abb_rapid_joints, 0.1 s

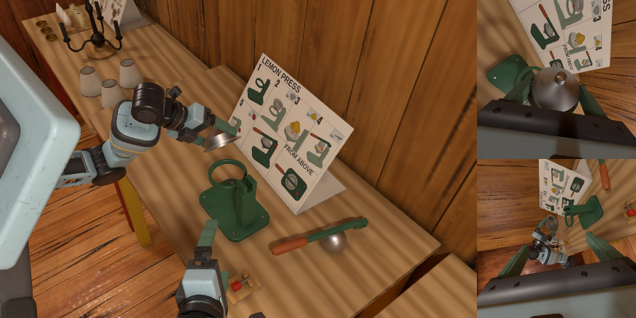R joints 74 53 -27 130 -97 52 85, 478 -132 310, 50 82 -28, 0 -32 -95, 110. L joints 78 19 -19 111 28 -105 -93, 617 209 247, 73 -13 -67, 54 -50 68, 85. Torso joints 421. Base. Camera 366 -482 927, 28 64 -72, 91 -41 0
T_ROB_R: MoveAbsJ [74.3,53.4,-26.5,130.3,-96.8,52.5,85.0], vmax, fine, tool0;
T_ROB_R: g_MoveTo 110.0;
T_ROB_L: MoveAbsJ [77.8,18.9,-18.6,110.7,27.5,-105.2,-93.3], vmax, fine, tool0;
T_ROB_L: g_MoveTo 84.8;
Set_torso [420.7];
Set_base [0.0,0.0,0.0];

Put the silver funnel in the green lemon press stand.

T_ROB_R: MoveAbsJ [75.2,52.7,-28.1,129.4,-98.8,55.4,94.7], vmax, fine, tool0;
T_ROB_L: MoveAbsJ [79.4,12.3,-19.0,111.5,26.0,-106.2,-88.1], vmax, fine, tool0;
T_ROB_L: g_MoveTo 74.9;
